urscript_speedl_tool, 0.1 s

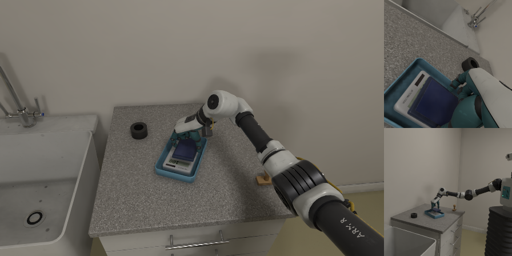R -4 608 603, 1 100 3, -96 1 26, 50, tips 15 0 125, 16 84 126, 6 45 62, -10 42 56, -22 41 51. Camera 675, 2 66 76, 100 -3 0

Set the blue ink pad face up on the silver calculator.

speedl(in_tool([0.004, 0.017, 0.007, 0.00, 0.00, 0.00]), a=5)
rq_move(164)
set_thumb([0.000, 0.000, 0.000])
set_index([0.000, 0.000, 0.000])
set_middle([0.000, 0.000, 0.000])
set_ring([0.000, 0.000, 0.000])
set_little([0.000, 0.000, 0.000])
